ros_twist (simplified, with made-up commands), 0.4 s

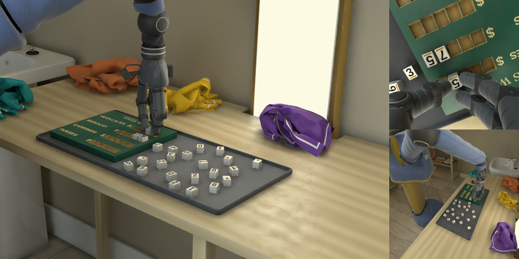R 681 -418 48, 1 1 -100, 78 63 1, 7, tips 0 -15 177, 15 16 178, -15 13 177. Base. Camera -769 -947 629, 90 26 -36, 29 -96 2

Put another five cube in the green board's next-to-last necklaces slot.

twist: {linear: {x: 0.000, y: 0.000, z: 0.000}, angular: {x: 0.00, y: 0.00, z: 0.00}}
gripper: {position: 0.008}
thumb: {thumb_x: 0.000, thumb_y: -0.010, thumb_z: 0.003}
index: {index_x: 0.000, index_y: 0.013, index_z: 0.003}
middle: {middle_x: 0.000, middle_y: 0.003, middle_z: 0.000}
cmd_vel: {linear: {x: 0.000, y: 0.000}, angular: {z: 0.000}}
